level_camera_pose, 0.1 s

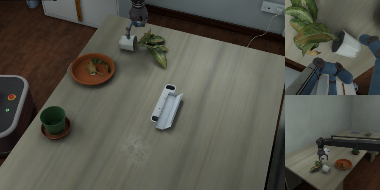R -22 1259 1510, -1 100 0, -97 -1 25, 91, tips 0 28 99, 58 33 146, -58 34 147. Camera 1389, 0 76 65, 100 0 0
R495815627499600500403499525091t500500500i500500500m500500500

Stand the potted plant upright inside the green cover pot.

R495815628500600500403500525091t500499498
